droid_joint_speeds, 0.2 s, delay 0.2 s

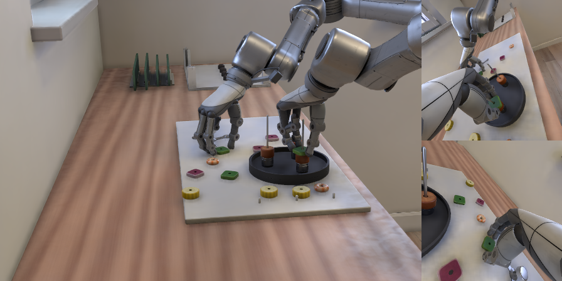R joints 84 61 -93 106 60 -41 53, 713 -175 27, 0 0 -100, 89 46 0, 39, tips 14 23 134, 26 78 136, 7 78 135, -11 43 71. L joints 98 53 -98 125 65 -36 46, 563 -4 77, 0 0 -100, -50 87 0, 26, tips 15 -30 134, 26 -71 135, 7 -72 134, -11 -46 60. Torso joints 625. Base. Camera 824 1085 473, -7 -94 -32, -100 8 -3

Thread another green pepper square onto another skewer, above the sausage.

[0.00, 0.00, 0.00, 0.00, 0.00, 0.00, 0.00, 0.70, 0.003, 0.023, 0.000, 0.000, -0.021, 0.000, 0.000, -0.022, -0.003, 0.000, 0.000, 0.000, 0.02, 0.01, 0.00, 0.00, 0.03, 0.00, -0.01, 0.89, 0.005, 0.052, 0.015, 0.000, -0.016, 0.002, 0.001, -0.019, 0.006, 0.000, 0.000, 0.000, 0.000, 0.000, 0.000, 0.00]
